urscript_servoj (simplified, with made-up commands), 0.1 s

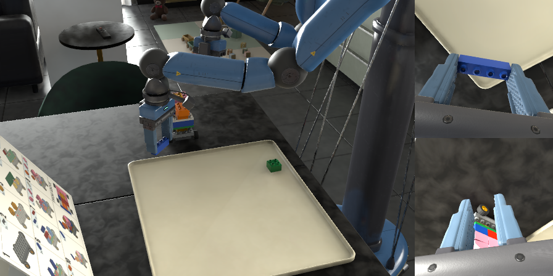R joints 12 -8 124 9 -110 -55, 389 -249 880, 12 12 -98, -73 69 -1, 28. L joints -17 32 66 0 -98 -27, 602 60 854, 1 0 -100, 69 72 1, 62. Torso joints 693. Base. Camera 747 1131 1542, -21 -82 -53, -97 26 -1
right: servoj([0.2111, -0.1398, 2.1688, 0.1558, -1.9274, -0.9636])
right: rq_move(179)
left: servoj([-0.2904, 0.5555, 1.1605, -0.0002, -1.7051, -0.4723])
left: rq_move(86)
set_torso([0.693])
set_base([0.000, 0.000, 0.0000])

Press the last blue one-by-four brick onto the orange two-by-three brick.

right: servoj([0.1482, -0.0327, 2.0755, 0.2715, -1.8995, -1.0181])
right: rq_move(254)
left: servoj([-0.3735, 0.5216, 1.2838, 0.0049, -1.8044, -0.7128])
left: rq_move(113)
set_base([0.000, 0.000, -0.0001])
